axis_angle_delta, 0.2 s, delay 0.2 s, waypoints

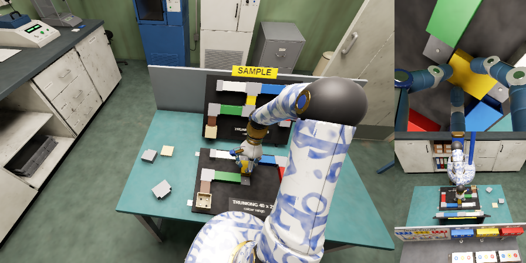R 429 -5 913, -22 -1 -98, 98 -1 -22, 29, tips 0 -19 144, 23 9 146, -23 9 146. Base. Camera 17 161 1599, 65 8 -76, 12 -99 0

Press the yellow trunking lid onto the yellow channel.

position: 0.0 0.0 -0.2; rotation: -0.45 0.34 -0.82 0.6; gripper: 1.4; thumb: 0.0 -0.1 0.0; index: -1.0 -0.2 -0.4; middle: 1.0 -0.2 -0.4
base: 0.0 0.0 0.0
